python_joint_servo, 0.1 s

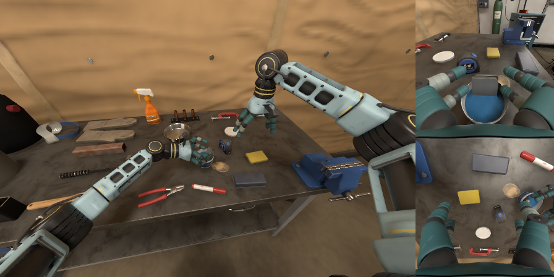R joints 100 46 -81 84 -85 107 129, 523 -252 202, 0 0 -100, 0 100 0, 112, tips 19 -66 131, 19 66 131, -19 66 131, -19 -66 131. L joints 54 20 -60 69 123 -46 14, 565 -86 77, 10 -97 -24, -99 -10 0, 56, tips 19 36 118, 19 -36 118, -19 -35 118, -19 35 118. Torso joints 704. Camera 138 -14 514, 75 -12 -65, -16 -99 0
right.servo_j([1.743, 0.800, -1.409, 1.465, -1.479, 1.866, 2.258])
right.gripper.move(0.112)
right.move_thumb(0.019, -0.066, 0.131)
right.move_index(0.019, 0.066, 0.131)
right.move_middle(-0.019, 0.066, 0.131)
right.move_ring(-0.019, -0.066, 0.131)
left.servo_j([0.935, 0.346, -1.055, 1.204, 2.154, -0.799, 0.245])
left.gripper.move(0.056)
left.move_thumb(0.019, 0.036, 0.118)
left.move_index(0.019, -0.036, 0.118)
left.move_middle(-0.019, -0.035, 0.118)
left.move_ring(-0.019, 0.035, 0.118)
torso.move(0.704)

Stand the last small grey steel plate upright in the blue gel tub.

left.servo_j([0.946, 0.371, -1.054, 1.240, 2.150, -0.799, 0.276])
left.gripper.move(0.055)
left.move_ring(-0.019, 0.036, 0.118)
